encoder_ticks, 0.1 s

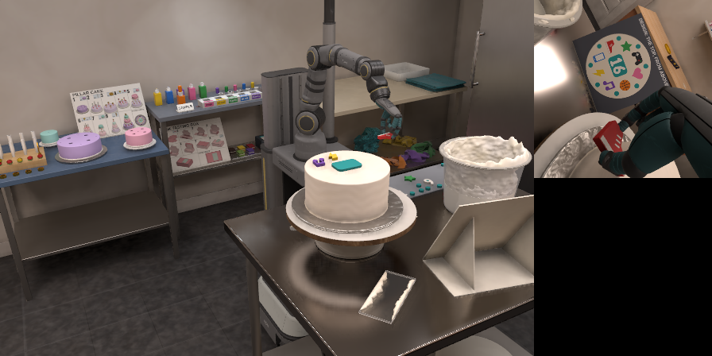R joints -42 5 -40 91 -1 48 -11, 529 25 313, 3 -18 -98, 98 18 -1, 17, tips 13 19 104, 13 59 105, 5 38 53. Torso joints 593. Base. Camera 1787 -978 895, -83 37 -42, 43 90 -4
1567,2103,1588,3084,2037,2590,1924,17,13,19,104,13,59,105,5,38,53,593,0,0,2048

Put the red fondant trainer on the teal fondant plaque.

1711,2206,1575,2978,2221,2613,1730,2,14,29,102,14,50,103,5,38,53,593,0,0,2048
